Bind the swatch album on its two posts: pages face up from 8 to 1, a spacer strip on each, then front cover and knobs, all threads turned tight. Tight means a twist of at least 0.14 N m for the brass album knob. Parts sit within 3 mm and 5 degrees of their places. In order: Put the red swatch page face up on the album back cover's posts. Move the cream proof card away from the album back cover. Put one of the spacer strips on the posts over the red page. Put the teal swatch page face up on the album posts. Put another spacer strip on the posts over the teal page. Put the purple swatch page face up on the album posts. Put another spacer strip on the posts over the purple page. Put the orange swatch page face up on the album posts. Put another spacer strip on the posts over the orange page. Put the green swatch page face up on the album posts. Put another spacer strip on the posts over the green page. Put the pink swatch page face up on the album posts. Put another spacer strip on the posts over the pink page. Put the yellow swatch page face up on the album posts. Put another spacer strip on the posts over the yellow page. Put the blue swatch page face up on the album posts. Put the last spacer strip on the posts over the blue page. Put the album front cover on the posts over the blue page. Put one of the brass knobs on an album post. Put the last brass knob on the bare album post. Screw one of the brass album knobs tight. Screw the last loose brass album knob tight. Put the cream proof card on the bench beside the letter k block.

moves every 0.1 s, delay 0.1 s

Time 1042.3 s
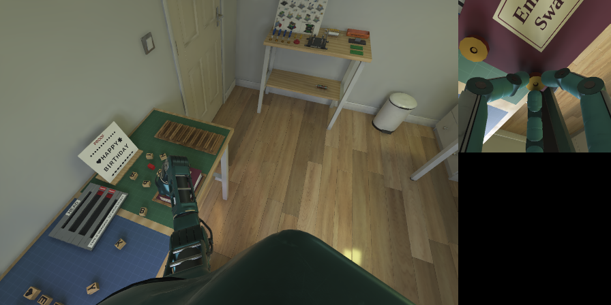C551 R447699347513599495595486471017t500484652i516509651m485508651e476635283 E448552

R503500502502554500500i489489493m509492495
R503500501502545500500t500510495i492491495m507494496
R502500501502527500500t500503499i497497499m502498499
Rt500499500i501500500m499500500
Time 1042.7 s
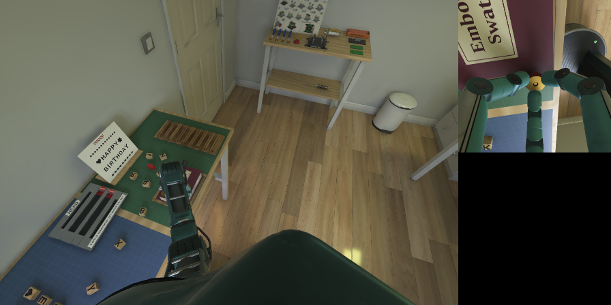C552 R447699347507599488553486417018t500484652i516509651m485508651e475638277 E448552

Rt500499500i501501500m499501500
Rt500498500i502501500m499501500
Rt500498500i502501500m498501500
Rt500493499i505503500m495503500
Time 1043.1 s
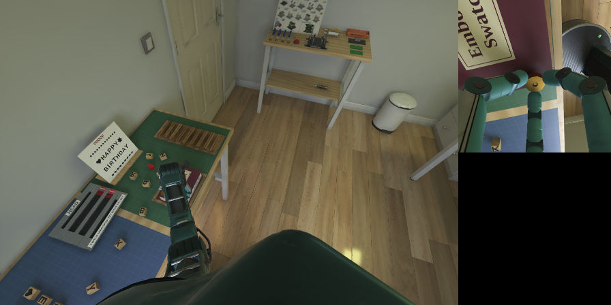C551 R447699347506599489550487415022t500481653i518510652m483510651e475638277 E448552

Rt500493500m493504501
Ri503502501
Rt500498500m498501501
R500499500500497500500
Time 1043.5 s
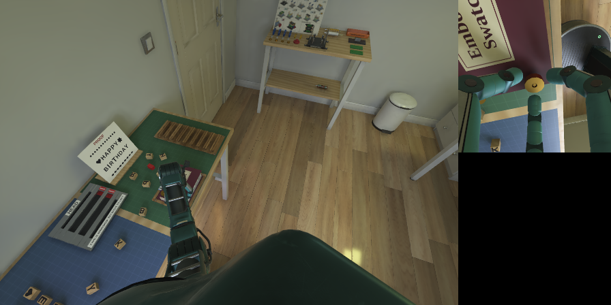C552 R447699347506599489550487415035t500474653i522513652m477513652e475638277 E448552

R500499500501491500500
R500499500501478501500
R500500499501462501500
R500500499501451502500
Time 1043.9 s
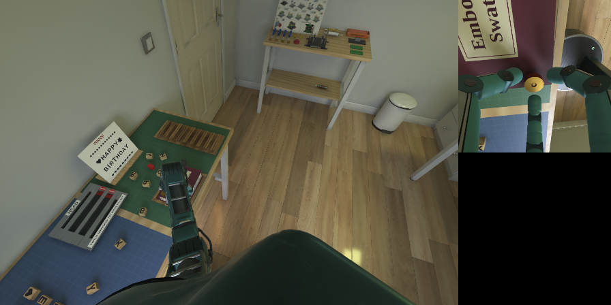C551 R447699347508599491568488428035t500474652i522513653m478513652e476638277 E448552

R500500500501447502500
R500500500501446502500
R500500501500446502500
R500500500500446502500t500501499i498499499m502499499
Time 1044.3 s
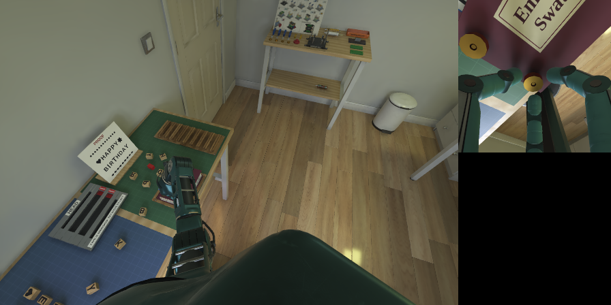C552 R447699347509600500599491494035t500474652i522513653m478513652e477636281 E448552

R500499500500447501500t500507497i491495496m509495496
R500500500500447500500t500501500i498499499m502499499
R500500501499447500500t500507498i491495496m509495496
R500501500499450500500t500497502i502501502m497502502
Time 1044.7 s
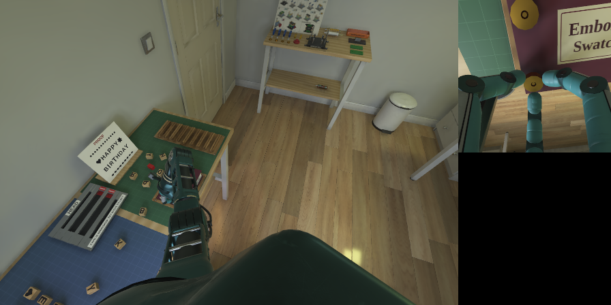C552 R447699347506600506575492566025t500478651i517510650m482510650e475628291 E448552

R500500500500456500500t500501501i500500502m500500502
R500500499500469500500t500497502i504502503m495503503
R500499499500485500500t500507497i492495496m508495496
Rt500516493i481489489m519489489
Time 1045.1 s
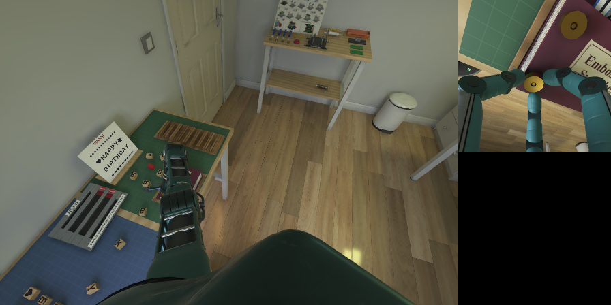C552 R447699347502600508530492595027t500477652i518510652m481511652e470619299 E448552

R500500500t500504501i497498501m502499501
Rt500501500i498499499m500500501
Rt500508496i488493493m510494495
R500502500500512500500t500517490i478487485m521488486
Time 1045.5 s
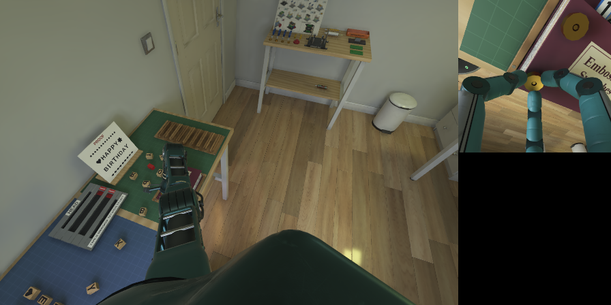C551 R447699347502600508529492595020t500481652i515509652m485509651e470619300 E448552

R500501501500534500500t500518490i477487484m522488485
R500501501500550500500t500515493i482489489m517490490
R500502501500556500500t500513493i485491491m514492492
R500502501500557500500t500514493i484490490m515491491
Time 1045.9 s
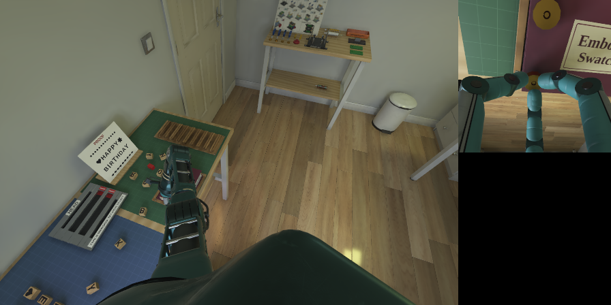C551 R447699347506600506571492570014t500483650i512507649m488507649e473624296 E448552

R500503501500557501500t500516492i482489489m517490489
R500503501500558501500i481489487m519489487
R500503501501558500500i480488486m520488486
R501504501501558500500
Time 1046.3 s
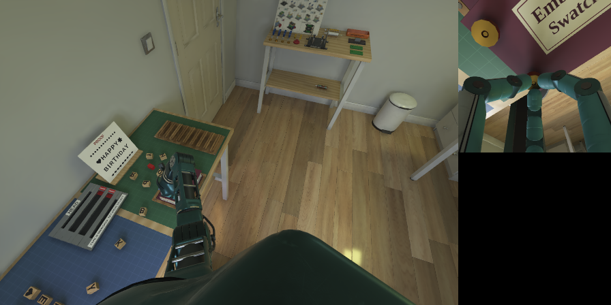C551 R447698348508600499600492497011t500487648i512507650m487507650e477633285 E448552

R500505500500558500500
R500505501500554500500
R501505501500548500500
R500505501501535500500
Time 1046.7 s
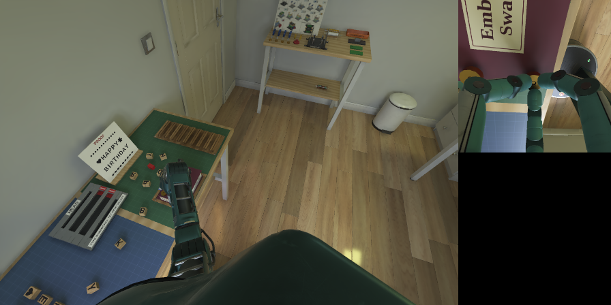C551 R447698348505600494569492428011t500487648i512507650m487507650e477639277 E448552

R499505501501518500500
Rt500510495i483490488m518489488
Rt500501499i493496495m508495495
R499505501499502499500t500491503i506504501m495503501
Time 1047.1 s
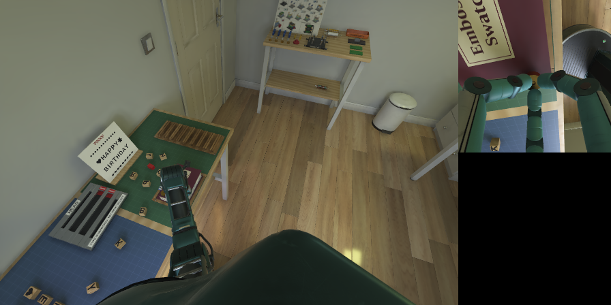C551 R447698348504600494552493415011t500487648i511506650m487508650e476640275 E448552

Rt500487504i511506502m491505502
R499504501500501500500t500485505i513507503m489506503
R500504501t500482507i508505503m491505503
R500501501t500494502i503502501m497502501
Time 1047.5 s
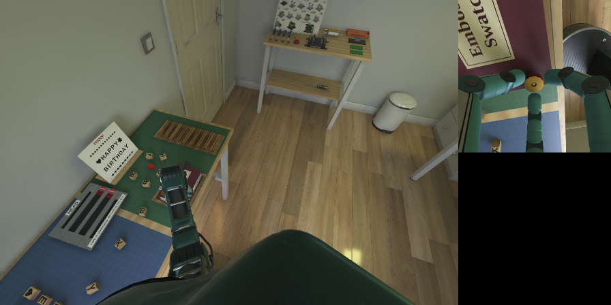C552 R447699347504600493551492414032t500475652i521512652m479512652e476640274 E448552

R500499500501491500500t500503499i498499499m503498499
R500499499502474501500t500510497i490494496m511494496
R501500500502462502500t500516494i482490492m518489491
R501501501502458503500t500500501i501500501m499501501
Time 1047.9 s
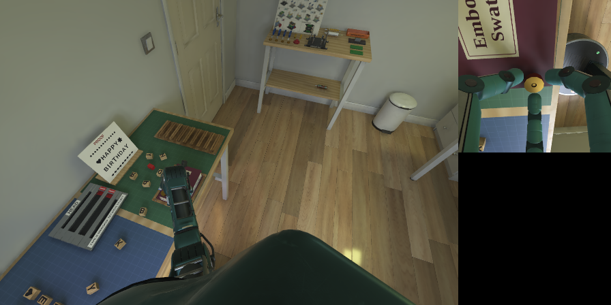C551 R447699347505600496570494428025t500478651i518510650m483510651e477640274 E448552

R500502502502460504500t500497501i504502502m497502502
R501502502502464504500t500505498i495497498m508495497
R501501502501474503500t500516492i481489489m521488488
Rt500521489i475486483m527485482
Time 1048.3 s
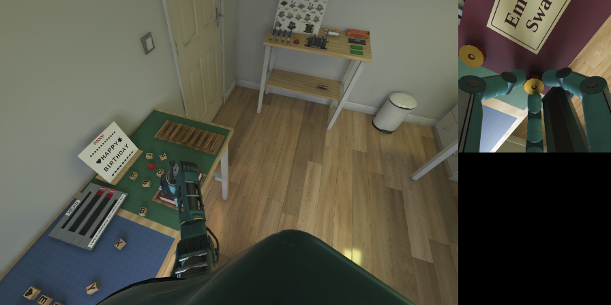C551 R447700347501600500597499475021t500481650i515509650m483510651e479638278 E448552

R500500501500497500500t500517491i478487485
R500499501i479488486
Rm524486484
hold
R500499501500509500500
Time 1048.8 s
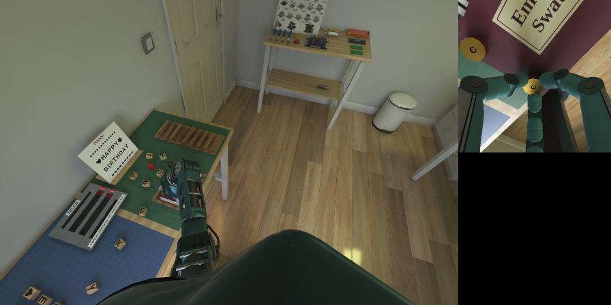C551 R447700347500600500598500480018t500482650i514508649m485509650e480637280 E448552

R500499501500526500500
R500499501501538500500
R500499501501543500500
R501500502501541500500
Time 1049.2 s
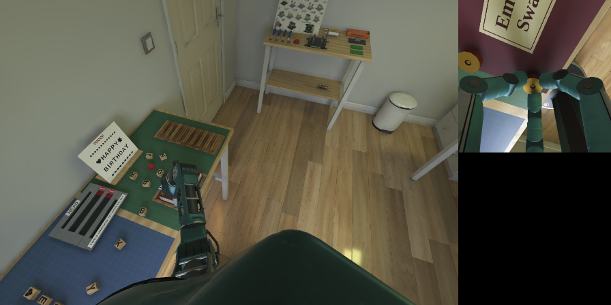C551 R447700347500600499588500452018t500481650i513508649m485509650e480639275 E448552

R501500501500536500500t500519490i481489487
R500500500500526500500
R499500500500513500500t500517491i484490490m525485483
Rt500509496i492495496m514492493
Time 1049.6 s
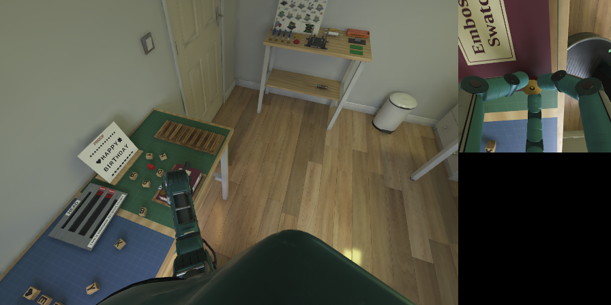C551 R447700348500600500554500416017t500482650i511506648m483510651e478642270 E448552

Rt500501500i500500501m500500501
R499502501500501500500t500499500i501501501m499501500
Rt500499499i502501500m499501499
R499502500t500498500i502501500m499500499
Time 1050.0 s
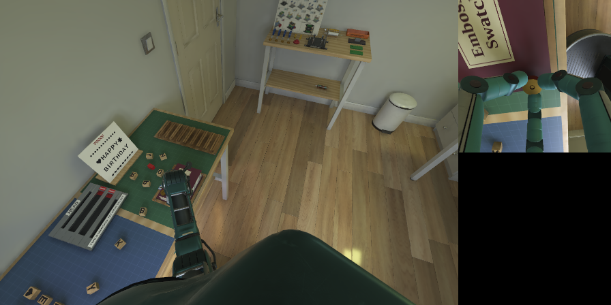C551 R448700348500600500551500414020t500481651i512507649m481511652e478642270 E448552

Rt500499500
R499501499t500499500
Rt500500499
R500499499
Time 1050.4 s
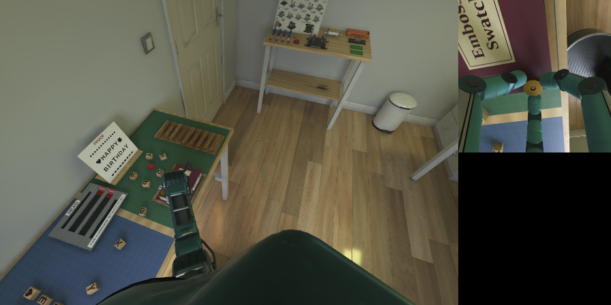C552 R447700348500600500551500414023t500480650i514508649m480512652e478642270 E448552

R500497500
R500493500
R500488500t500500501
R500483499t500498502i504502502m499501501
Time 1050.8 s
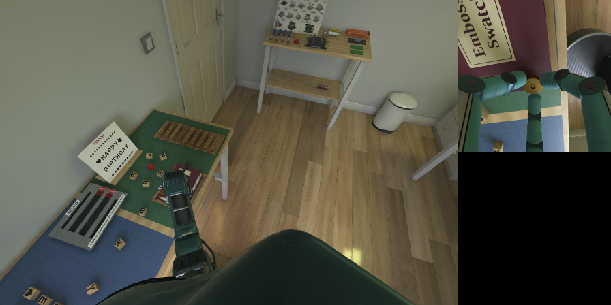C552 R447699348500600500551500414023t500480649i514508649m480512652e478642270 E448552

R504474502t500491503i510506503m494503501
R511463506t500491502i511506503
R519453505m495503500
R524449499t500491500i510506501m493504500
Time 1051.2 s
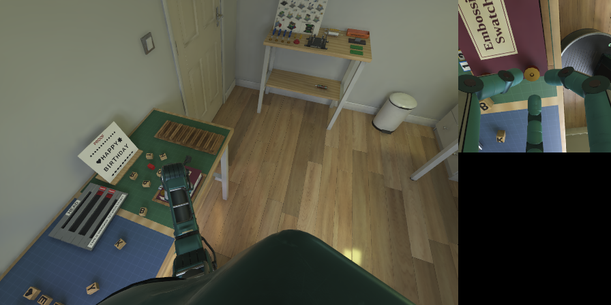C551 R449688349500600500551500414036t500473652i521512651m476514653e479641271 E448552

R520459496t500491500i509505501m492505500
R511479497t500492500
hold
Ri502501500
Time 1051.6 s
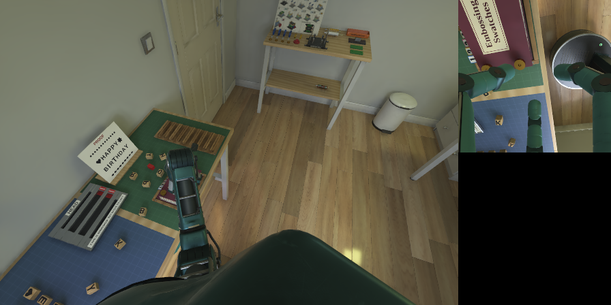C551 R457672348500600500551501414056t500463652i531518652m468518653e480640274 E448552

hold
hold
hold
B507500500
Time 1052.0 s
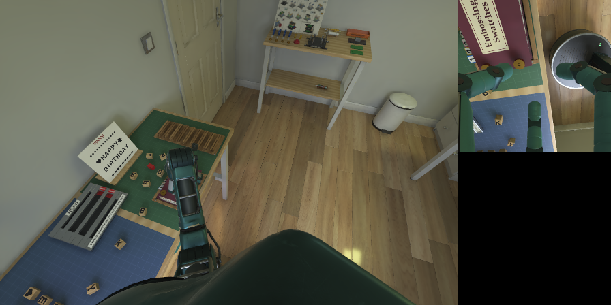C552 R457672348500600500551500414060t500462652i533519653m467519653e481640274 E448552

B520500500
B535500500
B547500500
R494503504 B556500500
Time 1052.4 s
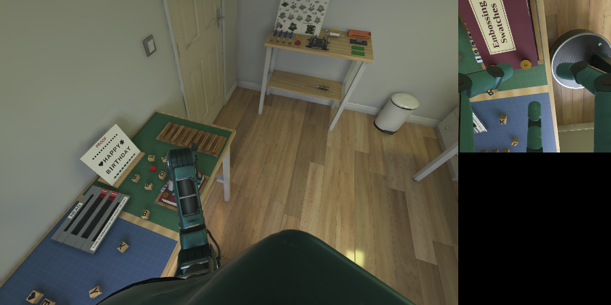C551 R456671349499600500551501414060t500462652i533519653m467519653e478640276 E448552

B562500500
B563500499
B560500499
B553500499
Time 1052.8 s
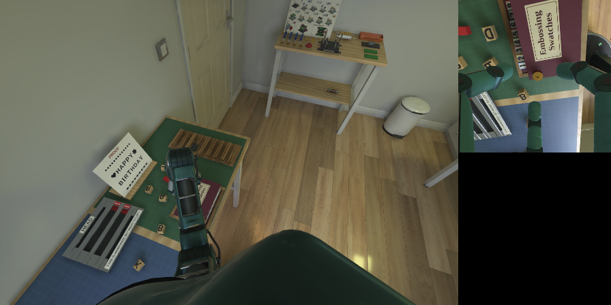C552 R457672348500600500551500414060t500462652i533519653m467519653e481640273 E448552

B544500500
B532500500
B518500500
hold
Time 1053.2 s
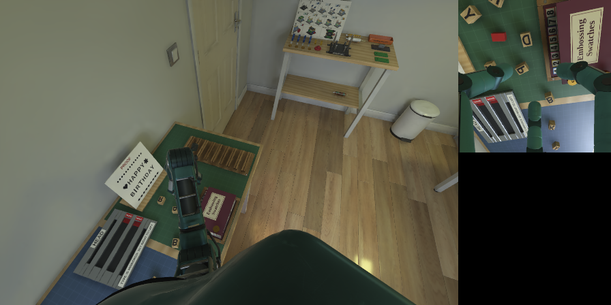C552 R457672347500600500551500414060t500462652i533519653m467519653e482640273 E448552

hold
hold
hold
hold
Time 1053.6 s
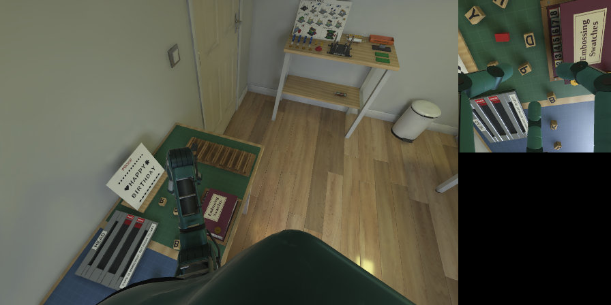C551 R456672348500600500551500414060t500462652i533519653m467519653e480640274 E448552

hold
R473495510505492499500t500505500i495497500m505497500
R448489518510484498500t500511500i490494500m510494500
R435486521513480498500t500512500i490494500m511494500
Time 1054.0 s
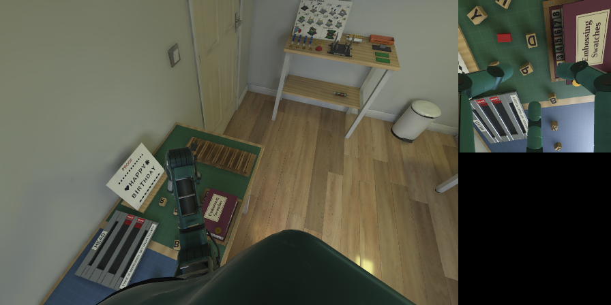C552 R453671349500600502554502416058t500463652i532519653m467519653e479640274 E448552

R434487521513480498500t500512500i489494500m511494500
R433487521513480498500t500503499i495497498m505497498
R433486520514480498500t500510496i486492494m514492494
R434486518515480498500t500503500i498499500m502499500
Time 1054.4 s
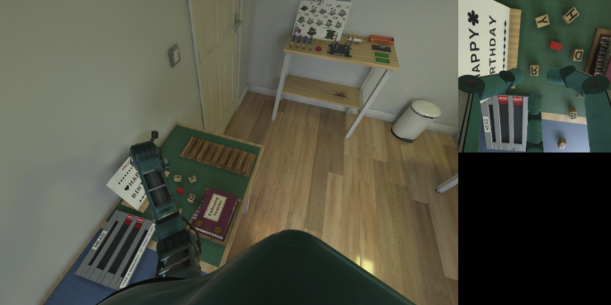C551 R426666359501598520576513436031t500476652i521512652m479512652e468634280 E448552

R437488517515480498500t500507498i491495497m509495497
R453493513512485498500t500496502i504502503m496502503
R471498508508490499500t500501500i498499500m502499500
R487501504504495500500t500497502i505503503m495503503
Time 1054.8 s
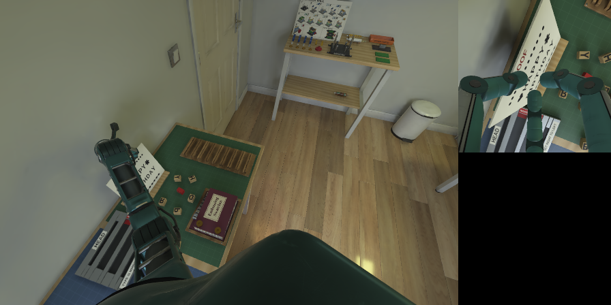C551 R401661366497592538590519461017t500481650i514508650m486508650e456627284 E448552

R496500502502498501500
Rt500499501m497502501
hold
R501500500500500500500
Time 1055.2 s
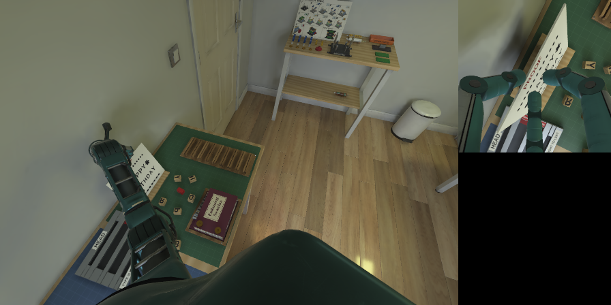C552 R397661367495591542592521466025t500479652i518510653m482510653e455626284 E448552

R500500500
R498504501
R494510504
R493515505500500499500
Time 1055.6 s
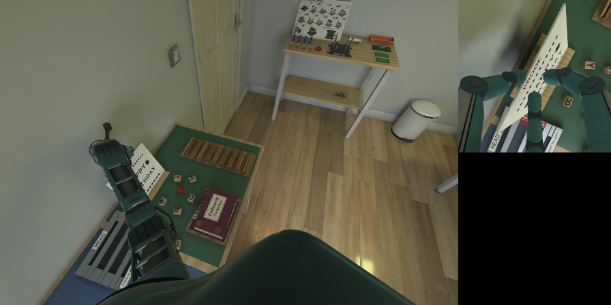C551 R397662367495591542592521466026t500479652i518511653m482511652e455626285 E448552

R495517505499500497500
R499517503498500495500t500502499i497498498m502499499
R502515503498500494500t500505498i492496497m507496497
R504512502498500493500t500501500i499500500m501500500
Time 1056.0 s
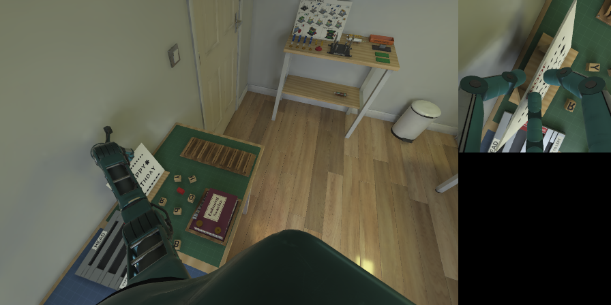C552 R395668369498591540593517466025t500479652i518510652m482510652e452623287 E448552

R503509501498500494500t500507497i491495496m509495496
R504506500498500496500t500514494i483490490m517490490
R506501498499501498500t500524486i471483478m529483478
R511496496500503499500t500523486i475485479m527484478
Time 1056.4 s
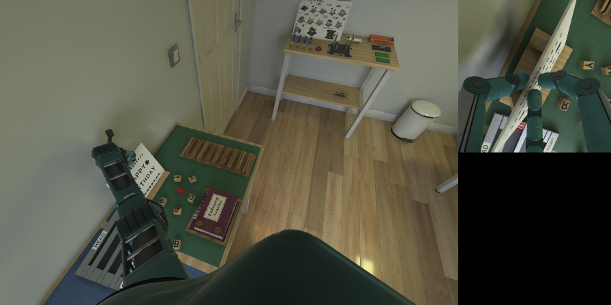C552 R397673369506592538594508466008t500485650i509505648m490506649e450619289 E448552

R517493493500505500500t500525483i478487480m526485478
R521492492500506500500t500524485i479488482m525486480
R522493492500506500500t500523486i480488483m523487481
R520495492500505500500t500521487i480489484m522487482
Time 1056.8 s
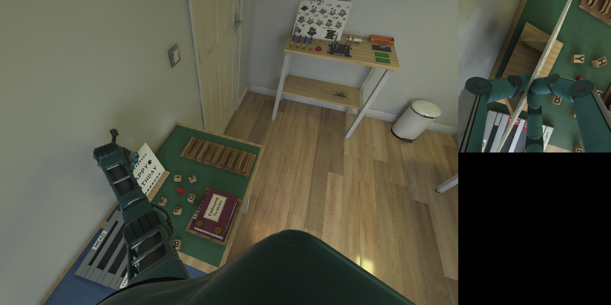C551 R403670367509592537592507460000t500487649i504502645m493504647e454624286 E448552

R517497493500504500500t500520488i481489485m521488483
R513499495500504500500t500519489i482490486m520488484
R508500497t500518490i483490487m519489485
R504500499500501500500t500517491i484491488m518489486
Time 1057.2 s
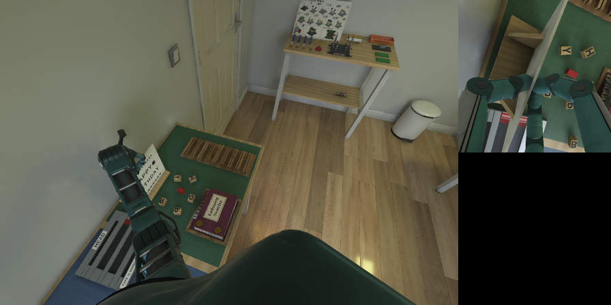C551 R411668364511592537589507454000t500488649i504502646m494504647e457629282 E448552

Rt500516491i484491489m518490487
Rt500515492i485492490m517490488
Rt500518489i482490486m520488484
Rt500523485i477487479m526485477
Rt500524484i476486478m527485476
Rt500525483i474485477m528484475
hold
R500498501
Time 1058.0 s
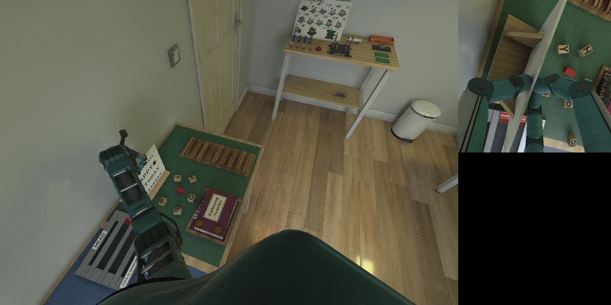C551 R412668364512592537588507454000t500489649i504502646m494504647e458629282 E448552

R500493501
R500486501m528484474
R499482500
R500487499
